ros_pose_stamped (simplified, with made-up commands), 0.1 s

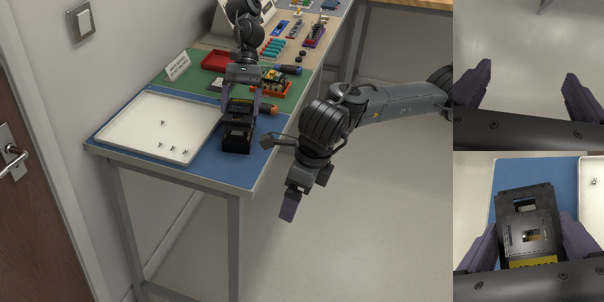R 398 -195 99, 46 45 -76, 70 -71 0, 77. L 500 146 109, 5 -14 -99, -89 -46 2, 94. Base. Camera 954 566 742, -43 -64 -64, -82 57 -1
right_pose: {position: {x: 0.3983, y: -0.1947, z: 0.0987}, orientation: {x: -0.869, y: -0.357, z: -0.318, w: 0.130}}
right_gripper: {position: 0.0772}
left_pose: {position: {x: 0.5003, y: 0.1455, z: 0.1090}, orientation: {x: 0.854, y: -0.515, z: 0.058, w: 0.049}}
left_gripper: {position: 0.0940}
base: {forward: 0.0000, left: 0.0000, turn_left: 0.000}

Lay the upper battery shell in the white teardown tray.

right_pose: {position: {x: 0.4062, y: -0.2094, z: 0.1072}, orientation: {x: -0.869, y: -0.355, z: -0.318, w: 0.129}}
right_gripper: {position: 0.0675}
left_pose: {position: {x: 0.5003, y: 0.1456, z: 0.1090}, orientation: {x: 0.854, y: -0.515, z: 0.058, w: 0.049}}
base: {forward: 0.0000, left: 0.0001, turn_left: 0.000}
